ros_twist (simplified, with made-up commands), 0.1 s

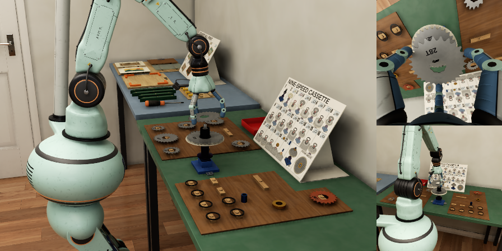R 359 -131 194, 7 -6 -100, 86 51 3, 111, tips 0 -66 147, 53 30 146, -55 31 147. Base. Camera -362 -1550 718, 40 86 -33, 91 -42 -1

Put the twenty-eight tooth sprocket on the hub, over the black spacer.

twist: {linear: {x: -0.015, y: -0.031, z: -0.086}, angular: {x: -0.02, y: -0.03, z: 0.01}}
gripper: {position: 0.097}
thumb: {thumb_x: 0.000, thumb_y: 0.000, thumb_z: 0.000}
index: {index_x: 0.000, index_y: 0.000, index_z: 0.000}
middle: {middle_x: 0.000, middle_y: 0.000, middle_z: 0.000}
cmd_vel: {linear: {x: 0.000, y: 0.000}, angular: {z: 0.00}}
